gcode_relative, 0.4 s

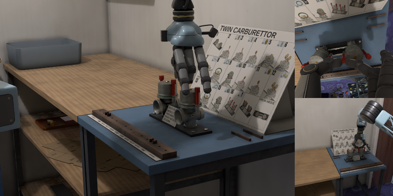R 754 75 934, 0 1 -100, -41 -91 -1, 7, tips 0 -16 158, 30 111 168, 0 14 161, -30 111 167. Base. Camera -172 -954 1232, 59 77 -24, 79 -62 -3

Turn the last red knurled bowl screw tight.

G91 G1 X-0.7 Y0.0 Z0.0 A-0.1 B0.2 C-34.1 S0.0
M100 (thumb) 0.0 1.3 -1.0
M100 (index) 0.0 -4.2 2.6
M100 (middle) 0.0 -3.7 -2.5
M100 (ring) 0.0 -3.6 2.6
